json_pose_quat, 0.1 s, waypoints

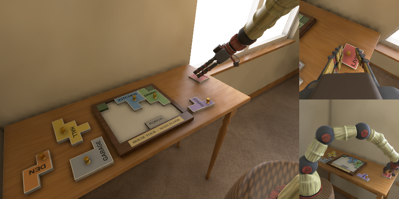R 543 -554 52, 63 13 -77, 21 -98 1, 45. Camera 216 297 526, 50 -62 -61, -79 -62 -2
{"arm": {"position": [0.543, -0.554, 0.052], "rotation": [0.032, -0.934, -0.100, -0.340], "gripper": 0.045}}

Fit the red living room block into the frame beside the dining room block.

{"arm": {"position": [0.544, -0.553, 0.051], "rotation": [0.032, -0.935, -0.100, -0.340]}}
